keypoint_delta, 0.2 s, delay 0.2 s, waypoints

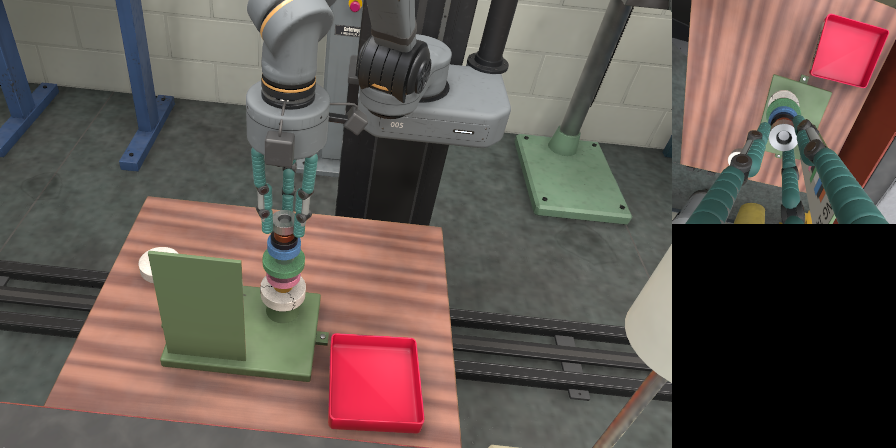R -31 555 613, 0 100 0, 82 0 -57, 36. Base. Camera 1499, 5 67 74, 100 -8 0

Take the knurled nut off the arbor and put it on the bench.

R499500499502501475501500526 B500501500
